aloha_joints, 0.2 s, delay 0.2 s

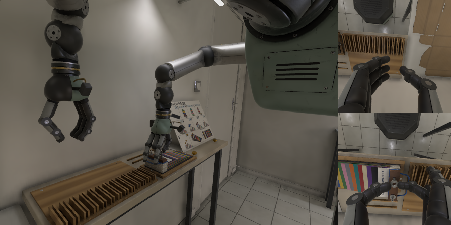R joints 93 8 -113 98 -67 1 79, 456 8 907, -1 0 -100, -17 98 0, 11, tips 0 -16 129, 23 77 145, 0 13 130, -23 78 145. L joints 123 55 -128 112 -74 13 53, 485 334 1040, -1 0 -100, -1 100 0, 21, tips 0 20 144, 23 -19 147, 0 -19 147, -23 -18 146. Torso joints 804. Base. Camera 28 496 1166, 63 -77 -14, -77 -64 5
[2.140, 0.962, -2.233, 1.949, -1.288, 0.230, 0.926, 0.17, 0.000, 0.020, 0.144, 0.023, -0.019, 0.147, 0.000, -0.019, 0.147, -0.023, -0.018, 0.146, 1.628, 0.132, -1.967, 1.702, -1.177, 0.014, 1.384, 0.09, 0.000, -0.016, 0.129, 0.023, 0.077, 0.145, 0.000, 0.013, 0.130, -0.023, 0.078, 0.145, 0.804, 0.000, 0.000, 0.000]

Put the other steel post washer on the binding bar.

[2.140, 0.961, -2.233, 1.949, -1.288, 0.230, 0.926, 0.17, 0.000, 0.020, 0.144, 0.023, -0.019, 0.147, 0.000, -0.019, 0.147, -0.023, -0.018, 0.146, 1.622, 0.137, -1.968, 1.705, -1.167, -0.001, 1.382, 0.00, 0.000, -0.009, 0.125, 0.023, 0.077, 0.146, 0.000, 0.003, 0.125, -0.023, 0.078, 0.145, 0.804, 0.000, 0.000, 0.000]
